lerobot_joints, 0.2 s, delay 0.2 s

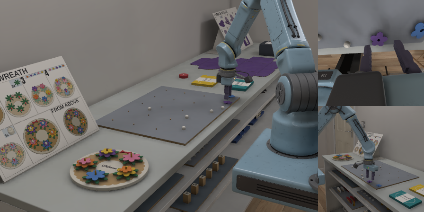R joints 55 39 16 112 -28 36 -44, 406 -325 46, 0 0 -100, 14 -99 0, 43. Torso joints 493. Base. Camera -142 1138 563, 48 -81 -34, -86 -51 -3
{"j1.pos": 54.9, "j2.pos": 39.1, "j3.pos": 15.6, "j4.pos": 112.1, "j5.pos": -27.8, "j6.pos": 36.1, "j7.pos": -43.9, "grip.pos": 60, "t1.pos": 492.6, "forward.pos": 0.0, "left.pos": 0.0, "turn_left.pos": 0.0}

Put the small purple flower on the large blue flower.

{"j1.pos": 53.8, "j2.pos": 41.3, "j3.pos": 14.2, "j4.pos": 112.7, "j5.pos": -27.8, "j6.pos": 32.5, "j7.pos": -41.5, "grip.pos": 60, "t1.pos": 492.6, "forward.pos": 0.0, "left.pos": 0.0, "turn_left.pos": 0.0}
